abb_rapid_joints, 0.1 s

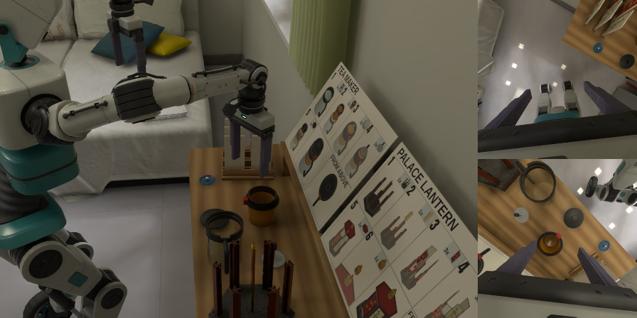R joints -27 122 18 79 120 -85 -1, 440 -521 200, -1 0 -100, -1 100 0, 101. L joints 133 2 -95 77 -47 97 -105, 370 -48 341, 0 0 -100, 0 -100 0, 128. Torso joints 335. Base. Camera -274 -1300 926, 54 63 -56, 76 -65 0
T_ROB_R: MoveAbsJ [-27.0,121.7,17.7,78.7,120.2,-84.5,-1.0], vmax, fine, tool0;
T_ROB_R: g_MoveTo 101.0;
T_ROB_L: MoveAbsJ [133.2,2.4,-95.4,76.7,-47.3,96.8,-105.2], vmax, fine, tool0;
T_ROB_L: g_MoveTo 128.0;
Set_torso [334.7];
Set_base [0.0,0.0,0.0];

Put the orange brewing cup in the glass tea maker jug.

T_ROB_R: MoveAbsJ [-34.9,122.5,19.9,72.9,121.1,-80.6,-5.2], vmax, fine, tool0;
T_ROB_L: MoveAbsJ [133.2,2.4,-95.3,76.7,-47.2,96.8,-105.1], vmax, fine, tool0;
Set_base [-0.2,0.0,0.0];
